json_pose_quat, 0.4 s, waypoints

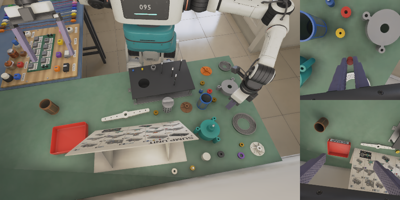R 419 -320 1125, 46 14 -88, -30 95 0, 128. L 435 439 845, 0 0 -100, -72 70 0, 16. Base. Camera 795 100 1572, -44 -7 -90, -10 99 -3
{"right": {"position": [0.419, -0.320, 1.125], "rotation": [0.245, -0.146, 0.958, 0.036], "gripper": 0.128}, "left": {"position": [0.435, 0.439, 0.845], "rotation": [0.002, -0.388, 0.922, 0.000], "gripper": 0.016}, "base": [0.000, 0.000, 0.000]}

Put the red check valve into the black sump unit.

{"right": {"position": [0.418, -0.320, 1.125]}, "left": {"position": [0.387, 0.327, 0.930], "rotation": [0.001, -0.550, 0.835, 0.001], "gripper": 0.000}}
